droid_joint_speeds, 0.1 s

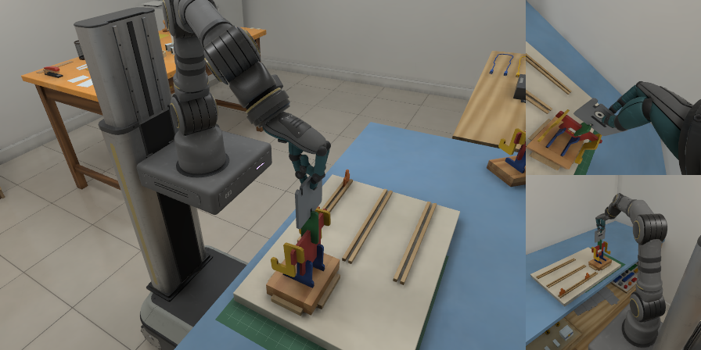R joints 29 11 -8 86 30 50 -45, 503 -226 252, 8 0 -100, 99 -7 8, 0, tips 13 31 105, 14 44 106, 5 37 55. Torso joints 465. Base. Camera 707 -646 586, -47 68 -56, 84 54 -5

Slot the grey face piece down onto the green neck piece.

[-0.01, 0.05, 0.01, 0.00, 0.00, -0.04, 0.00, 0.99, 0.000, 0.000, 0.000, 0.000, 0.000, 0.000, 0.000, 0.000, 0.000, 0.000, 0.000, 0.000, 0.00]
